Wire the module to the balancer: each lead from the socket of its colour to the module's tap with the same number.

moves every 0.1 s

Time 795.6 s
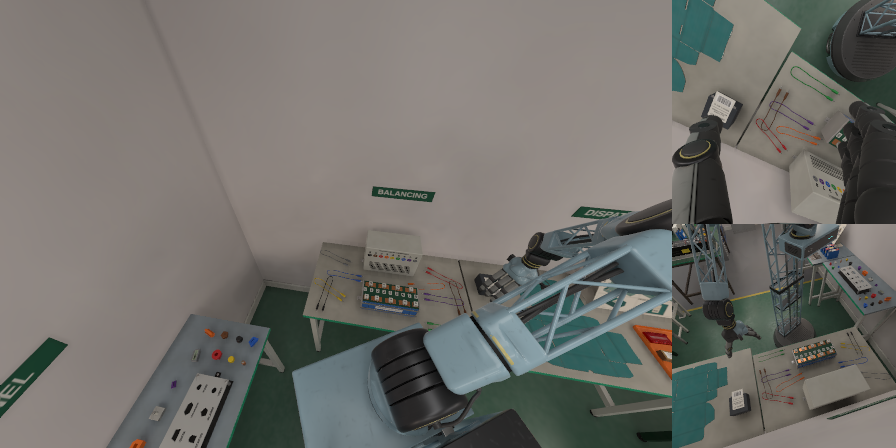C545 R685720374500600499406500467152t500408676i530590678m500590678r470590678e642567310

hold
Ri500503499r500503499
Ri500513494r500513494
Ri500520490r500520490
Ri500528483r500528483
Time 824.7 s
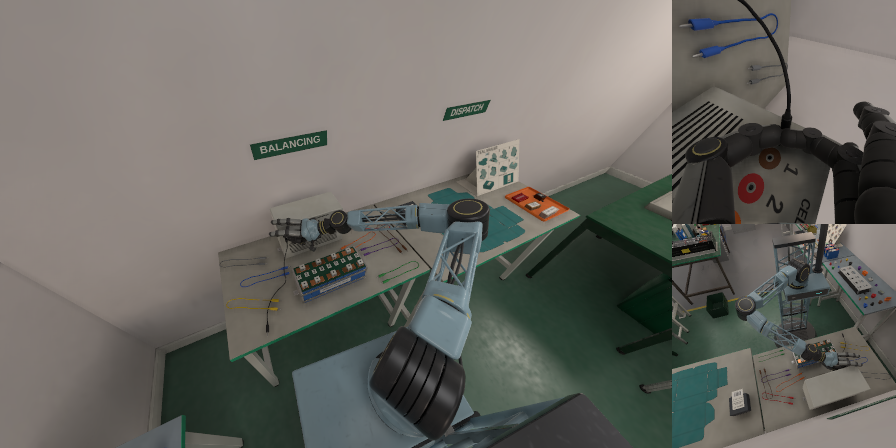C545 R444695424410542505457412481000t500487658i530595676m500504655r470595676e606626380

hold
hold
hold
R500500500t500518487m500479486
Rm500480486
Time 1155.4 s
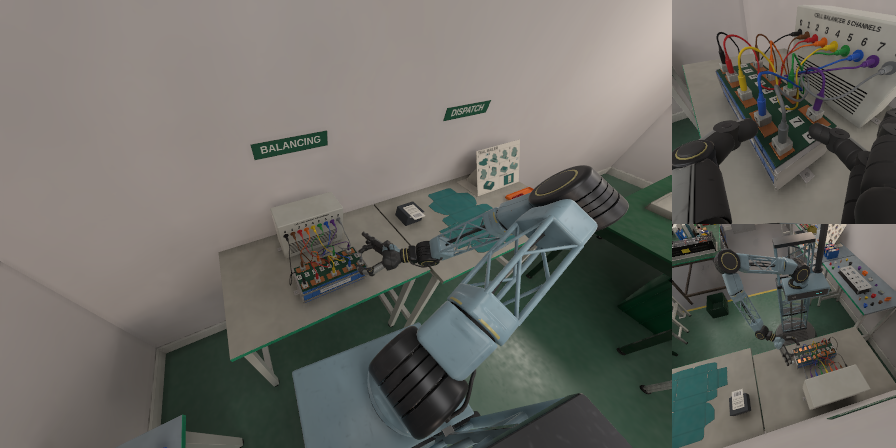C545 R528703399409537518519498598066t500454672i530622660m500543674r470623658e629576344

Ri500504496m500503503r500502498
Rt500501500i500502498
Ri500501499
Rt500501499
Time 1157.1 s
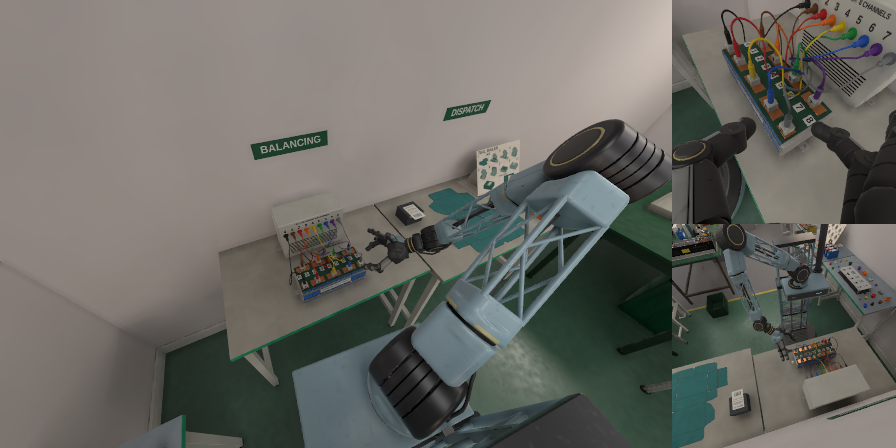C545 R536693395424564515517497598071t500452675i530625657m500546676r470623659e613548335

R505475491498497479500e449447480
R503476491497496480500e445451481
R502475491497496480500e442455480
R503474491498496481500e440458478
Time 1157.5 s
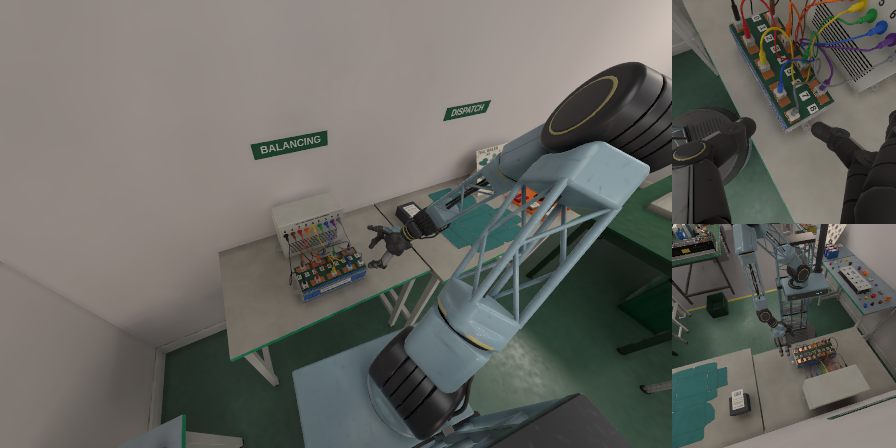C545 R538684391445583510512496599071t500452675i530625657m500546676r470623659e592528327

R504472491498496481500e440462475
R509471492498496482500e445468473
R517470495498497485500e454474473
R526472498498498490500
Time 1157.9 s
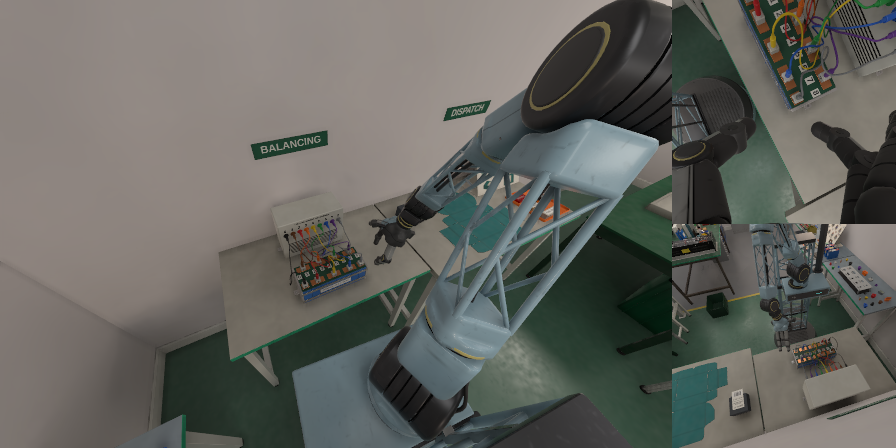C545 R543672388466594506506496600071t500452675i530625657m500546676r470623659e571514316

R531474501498498494500
R530479502
R524484503
R515491501500500500500
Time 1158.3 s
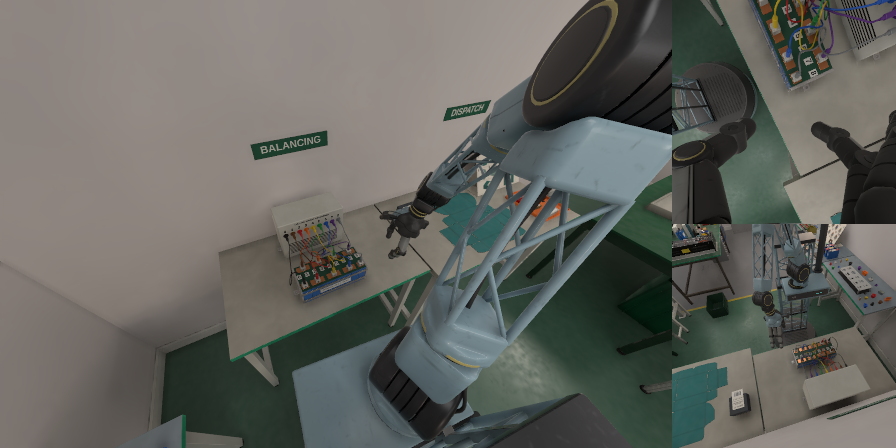C545 R554664388471596504505497600071t500452675i530625657m500546676r470623659e566511309

R507496501
hold
hold
hold
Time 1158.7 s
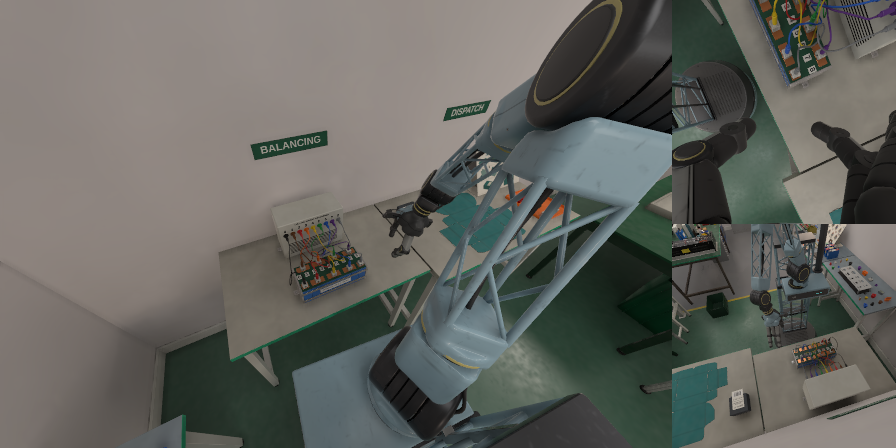C545 R556663388471596504505497600071t500452675i530625657m500546676r470623659e566511309

hold
hold
hold
hold
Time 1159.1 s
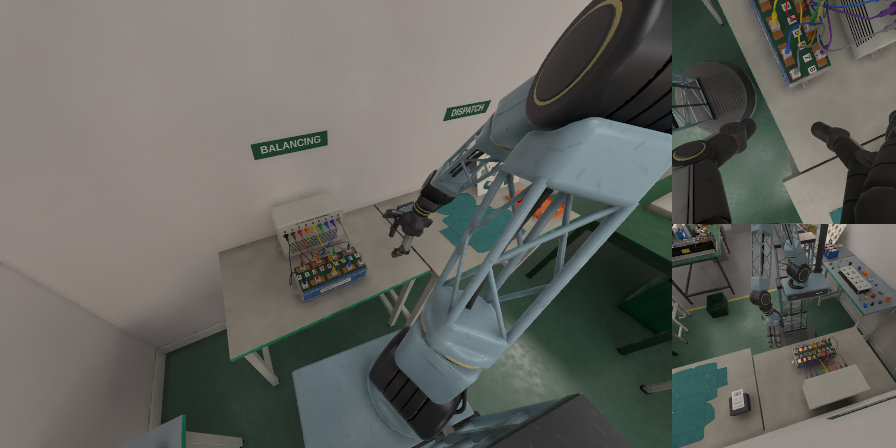C545 R556663388471596504505497600071t500452675i530625657m500546676r470623659e566511309

hold
hold
hold
hold
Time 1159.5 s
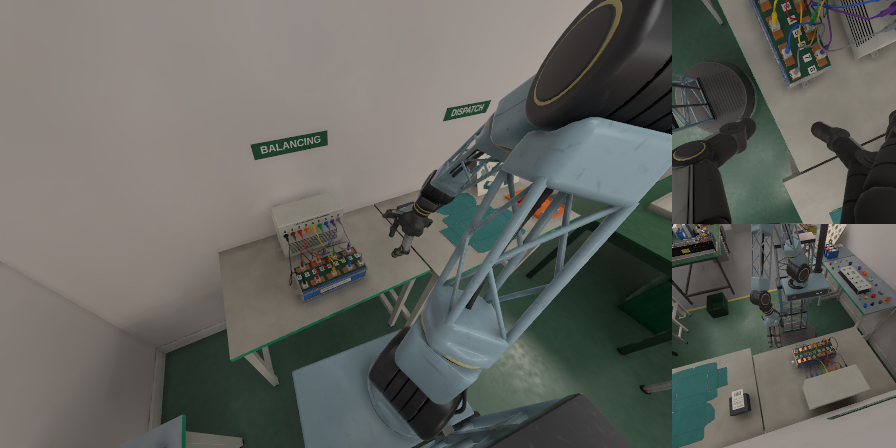C545 R556663388471596504505497600071t500452675i530625657m500546676r470623659e566511309

done
